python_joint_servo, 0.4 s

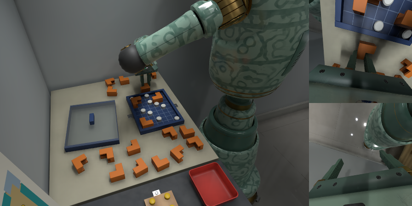R joints -9 58 -45 122 65 -89 79, 131 -282 696, -26 4 -96, 3 100 3, 110. L joints 59 45 -83 104 86 -91 57, 409 209 778, -1 -1 -100, 52 86 -1, 22. Torso joints 335. Base. Camera -202 898 1410, 48 -60 -64, -78 -63 0
right.servo_j([-0.161, 1.009, -0.780, 2.125, 1.133, -1.553, 1.375])
right.gripper.move(0.110)
left.servo_j([1.024, 0.785, -1.454, 1.816, 1.504, -1.593, 0.995])
left.gripper.move(0.022)
torso.move(0.335)
base.move(0.000, 0.000, 0.000)

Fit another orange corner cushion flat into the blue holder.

right.servo_j([-0.161, 1.009, -0.780, 2.125, 1.132, -1.552, 1.375])
left.servo_j([1.062, 0.804, -1.450, 1.866, 1.556, -1.640, 1.033])
left.gripper.move(0.019)
